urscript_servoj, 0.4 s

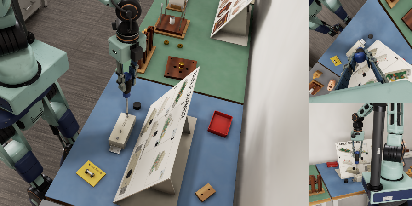R joints 29 12 56 124 -13 50 -127, 367 138 1071, -1 1 -100, 32 95 0, 31. Torso joints 430. Base. Camera 710 -442 1750, -25 61 -76, 89 46 7
servoj([0.5056, 0.2178, 0.9706, 2.1653, -0.2232, 0.8688, -2.2156])
rq_move(198)
set_torso([0.430])
set_base([0.000, 0.000, 0.0000])

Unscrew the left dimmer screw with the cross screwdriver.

servoj([0.3411, 0.1953, 0.7914, 2.1493, -0.1750, 0.8705, -1.3721])
rq_move(254)
